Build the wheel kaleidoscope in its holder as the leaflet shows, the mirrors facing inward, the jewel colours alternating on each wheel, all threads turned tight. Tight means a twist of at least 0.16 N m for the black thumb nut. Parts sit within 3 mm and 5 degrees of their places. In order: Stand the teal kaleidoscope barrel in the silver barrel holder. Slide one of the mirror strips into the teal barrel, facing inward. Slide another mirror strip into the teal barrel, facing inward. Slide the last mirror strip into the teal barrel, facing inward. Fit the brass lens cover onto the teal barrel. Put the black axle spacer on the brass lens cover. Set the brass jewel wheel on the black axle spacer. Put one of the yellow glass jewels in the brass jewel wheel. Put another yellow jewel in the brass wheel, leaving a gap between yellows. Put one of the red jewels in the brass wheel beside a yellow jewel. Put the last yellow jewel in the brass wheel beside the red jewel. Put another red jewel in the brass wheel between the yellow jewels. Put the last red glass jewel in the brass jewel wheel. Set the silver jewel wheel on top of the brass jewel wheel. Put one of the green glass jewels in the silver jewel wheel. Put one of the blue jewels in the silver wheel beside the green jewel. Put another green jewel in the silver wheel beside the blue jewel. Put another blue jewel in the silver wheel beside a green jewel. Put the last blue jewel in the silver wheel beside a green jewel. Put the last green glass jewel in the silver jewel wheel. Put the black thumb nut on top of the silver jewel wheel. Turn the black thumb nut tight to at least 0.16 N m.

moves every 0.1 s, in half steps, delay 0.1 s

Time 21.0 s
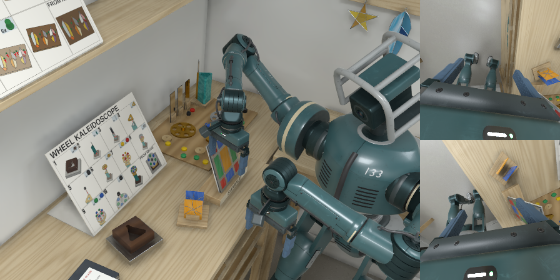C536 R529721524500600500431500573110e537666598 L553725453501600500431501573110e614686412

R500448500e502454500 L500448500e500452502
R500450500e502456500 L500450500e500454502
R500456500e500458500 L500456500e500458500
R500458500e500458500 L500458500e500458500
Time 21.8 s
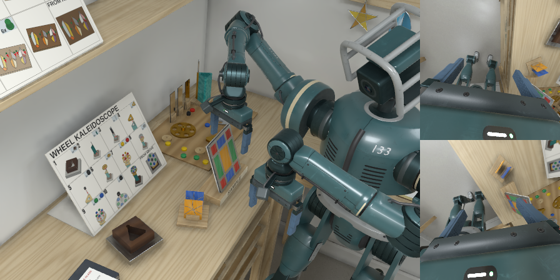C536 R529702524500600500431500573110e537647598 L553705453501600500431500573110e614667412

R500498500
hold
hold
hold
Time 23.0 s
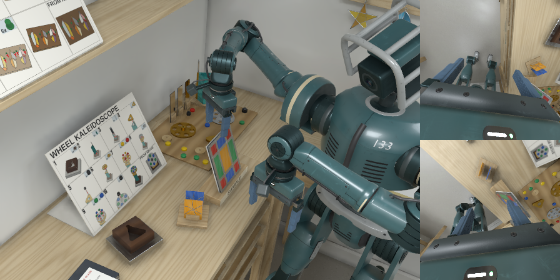C536 R520702541498600499451500587072e541660611 L553704453501600500431500573110e614665412

R460510585501532502500
R458518601501538504500
R464522613501542504500e582492529
R471526614501544504500e572502524
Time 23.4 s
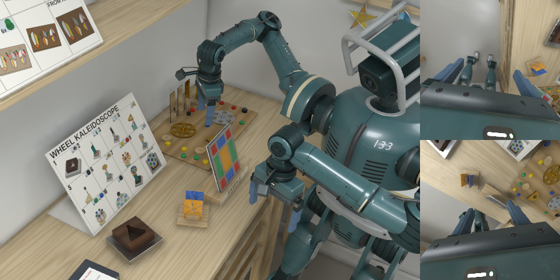C536 R511705561496600499476500597072e558655618 L553704453501600500431500573110e614665412

R475530615501544502500
R480532614501542502500
R488532614503542505500
R493532618503542505500
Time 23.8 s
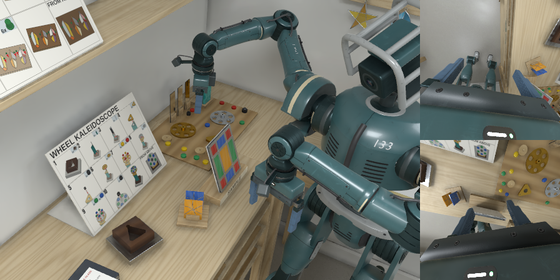C536 R506712587494600500509500600072e573654622 L553704453501600500431500573110e614665412

R502532618501542502500
R508532615501542502500
R514530611503542503500
R517528607503540503500
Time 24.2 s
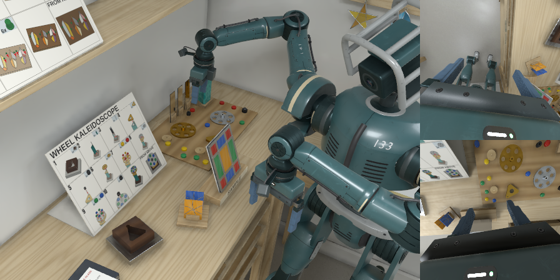C536 R508719613493600503541500591072e583654623 L553704453501600500431500573110e614665412

R514522592503534503500e522510503
R511518573503526503500e513514505
R508514551502518500500e505510503
R507508531500512500500
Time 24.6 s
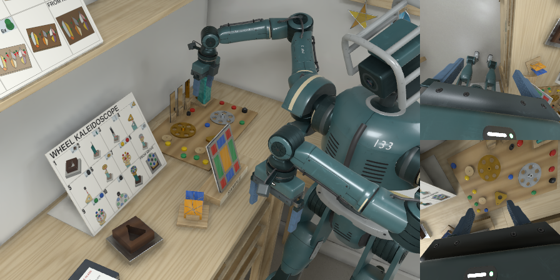C536 R511724631492599506561500579072e588657624 L553704453501600500431500573110e614665412

R503504513
R501500504502502500500
hold
hold
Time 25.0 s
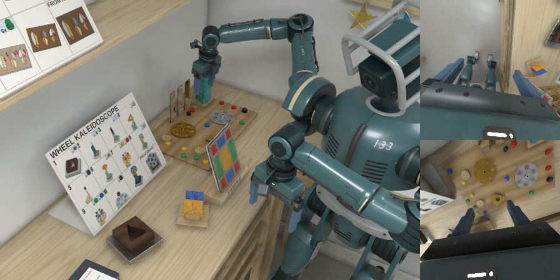C536 R511725634492599507564500577072e588657624 L553704453501600500431500573110e614665412

hold
R493500511500502502500
R485500525499504506500
R472500553502506509500
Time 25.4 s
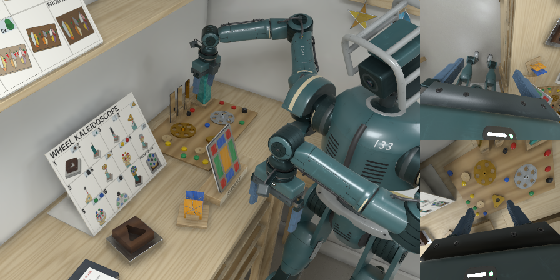C536 R510725636491599507565501576072e588657624 L553704453501600500431500573110e614665412

R461500581506510510500
R458500601510514511500
R464500613512514511500
R479498618512514511500
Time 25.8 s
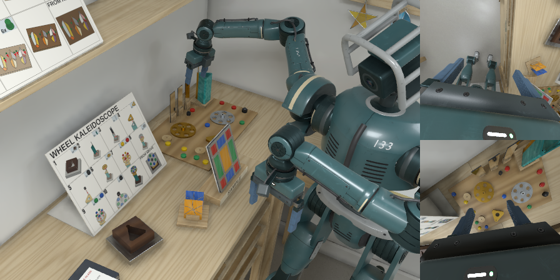C536 R503725655485598513571502570072e582661626 L553704453501600500431500573110e614665412

R493500620514514512500
R509506620514516512500
R523514615514516510500
R537526606514514510500
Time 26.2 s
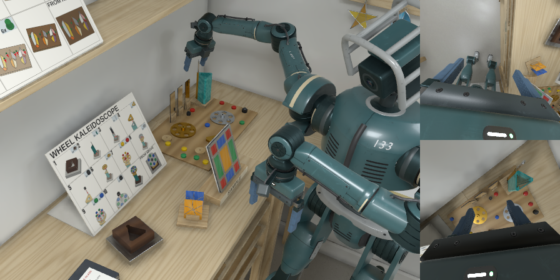C536 R503726681479595523579503562072e576667627 L553704453501600500431500573110e614665412

R548534598514514510500
R547536584512514509500
R539536565511512507500
R528540544507508504500
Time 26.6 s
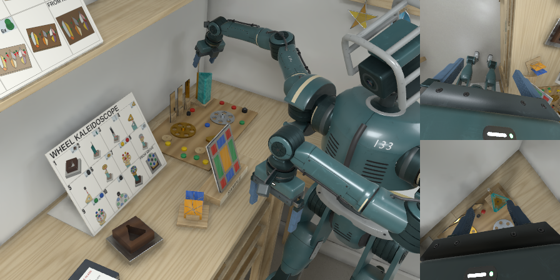C536 R512734700476591534585503553072e577675628 L553704453501600500431500573110e614665412

R516544527
R505536512502500500500
R501524502
hold
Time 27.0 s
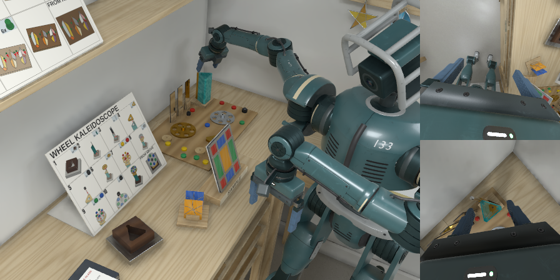C536 R516743705476590537586502552072e576681628 L553704453501600500431500573110e614665412

R500502500
hold
hold
hold
R500510500
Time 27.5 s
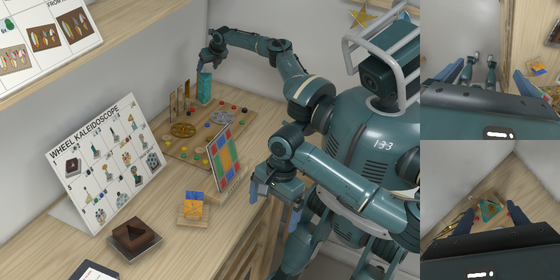C536 R516743705476590537586502551072e576682628 L553704453501600500431501573110e614665412

R500520500
R498528500
R500528500
R500522500500502500500
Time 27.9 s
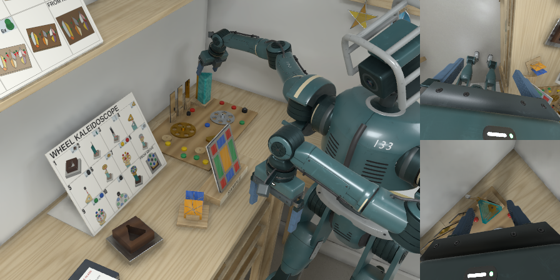C536 R516747705476590537586502552072e576684628 L553704453501600500431500573110e614665412

R502516500
R500512500
hold
R500502500
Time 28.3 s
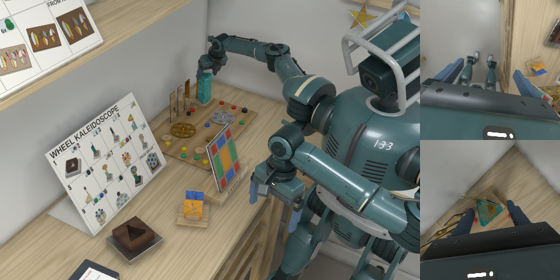C536 R516751705476590537586502551072e575687628 L553704453501600500431500573110e614665412

R500500500500500500460
R500500500500500500460
R500500500500500500460
R500500500500500500460
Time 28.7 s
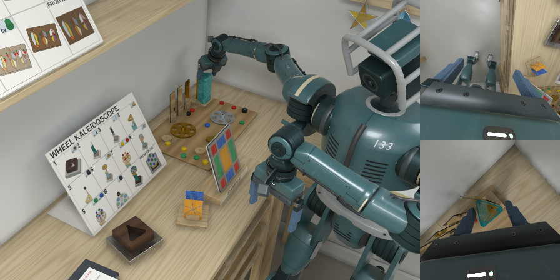C536 R516752705476590537586502551061e575687628 L553704453501600500431500573110e614665412

R500500500500500500460
R500500500500500500490
R500500500500500500490
R500500500500500500490
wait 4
R500482500
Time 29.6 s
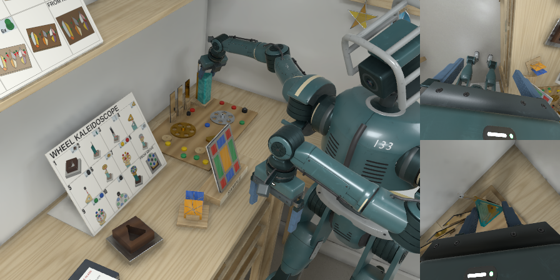C536 R516752705476590537586502551051e575687628 L553704453501600500431500573110e614665412

R499462498
R498436485500496500500
R496422466500492500500e534438502
R490444432500484500500
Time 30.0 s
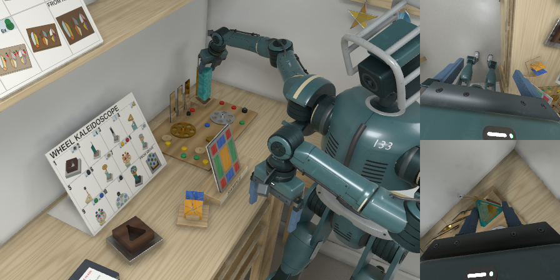C536 R515742703476590536585502553051e577682628 L553704453501600500431501573110e614665412

R484482399500478500500
R480500382500474500500
R478502375500474502500
R476498372500474502500
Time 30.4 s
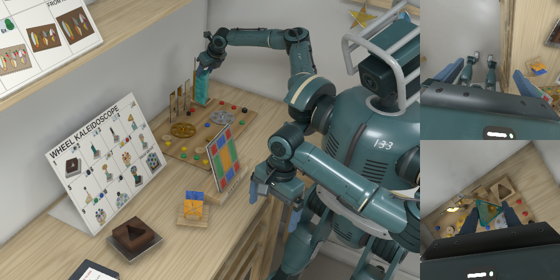C536 R511737681470590532575501566051e589671628 L553704453501600500431501573110e614665412

R474494374498474500500e517464490
R470490373498478500500e500460490
R467486374500484500500
R465482378500488502500
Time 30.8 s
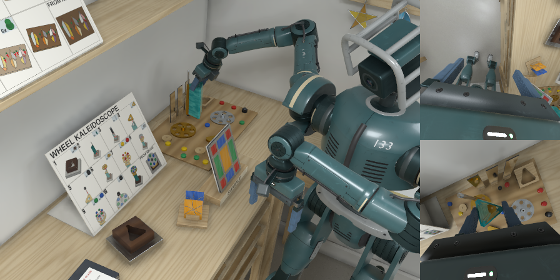C536 R505735654465590527563501578051e593663626 L553704453501600500431501573110e614665412

R462480379498490501500
R460476381498490500500
R460476381500490500500
R459476383500490502500
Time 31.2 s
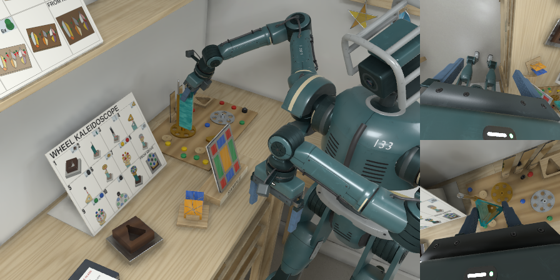C536 R496730627463590524557501582051e587656624 L553704453501600500431501573110e614665412

R460476381500490502500
R459478383500490500500e433508496
R457480384500490500500
R455482384
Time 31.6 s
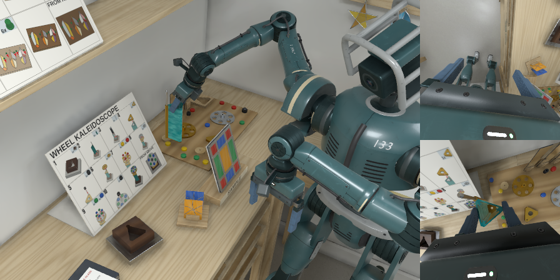C536 R487726601462590522550501586051e573655623 L553704453501600500431501573110e614665412

R453486383498502501500
R450490385500506502500
R449492384500508502500
R450496385498510501500
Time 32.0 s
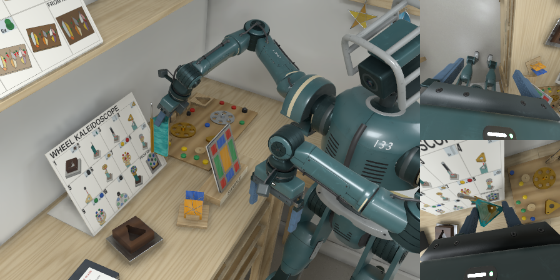C536 R476723575462590523552500586051e551662618 L553704453501600500431501573110e614665412

R454498386498510501500
R462502381500514502500
R468506381500522502500e405620384
R480510390498530501500e427588379
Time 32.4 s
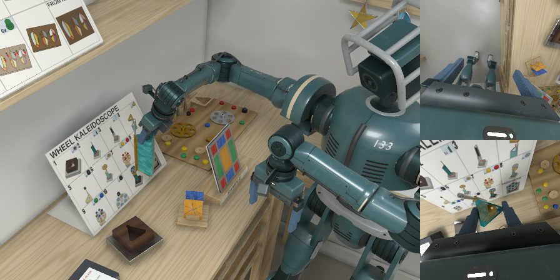C536 R466723550465590526560501580051e526685602 L553704453501600500431501573110e614665412

R492512401498532501500e447548390
R498516407500534500500e457510399
R501518397500540500500e462478398
R502520385500544502500e465466382
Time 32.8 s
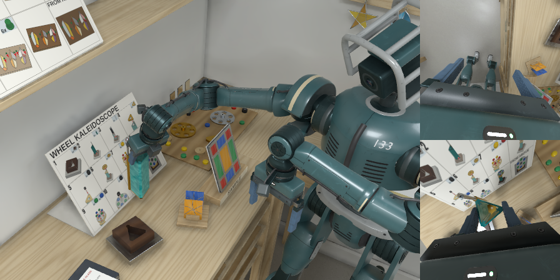C536 R464727529474590534579500561051e513697577 L553704453501600500431501573110e614665412

R502520385500544502500e478476375
R503520396498542501500e491488380
R504524419498532501500e499488405
R503526445498522501500e502488435
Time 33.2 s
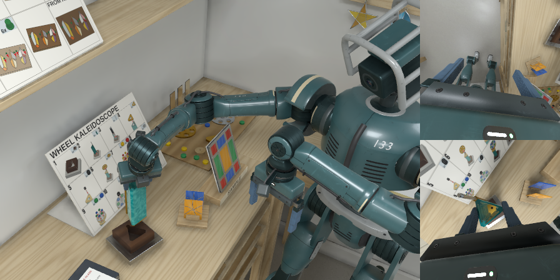C536 R464732505486590541595500532051e507692550 L553704453501600500431501573110e614665412

R503526472500512500500e504490468
R500522490e502494490
R500512500
R500502500
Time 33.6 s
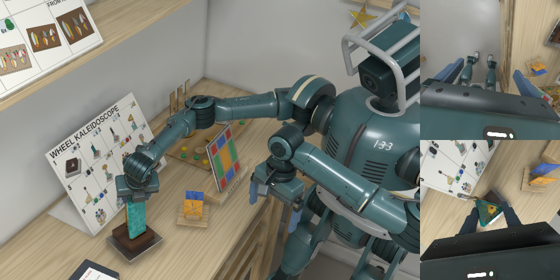C536 R464738499489590542597500524051e508690541 L553704453501600500431501573110e614665412

hold
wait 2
R501502502500498502500
R501508502
R501510502500498502500
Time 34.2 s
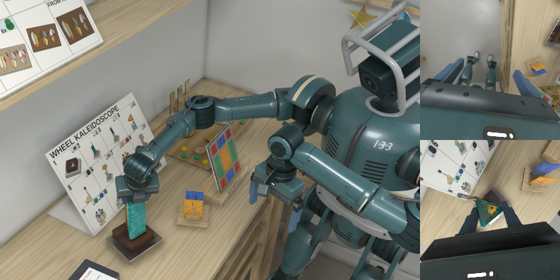C536 R464738499488590541597501525051e508690541 L553704453501600500431500573110e614665412

R500508502
hold
R500500498
hold
